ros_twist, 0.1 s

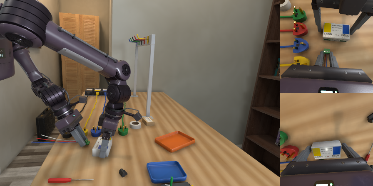R 531 -249 20, -20 6 -98, -27 -96 0, 106. L 447 -197 16, 49 -14 -86, -28 -96 0, 19. Camera 487 -835 364, 26 94 -23, 96 -26 5

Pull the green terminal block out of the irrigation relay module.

right_twist: {linear: {x: 0.000, y: 0.000, z: 0.000}, angular: {x: 0.00, y: 0.00, z: 0.00}}
right_gripper: {position: 0.106}
left_twist: {linear: {x: 0.000, y: 0.000, z: 0.000}, angular: {x: 0.00, y: 0.00, z: 0.00}}
left_gripper: {position: 0.036}
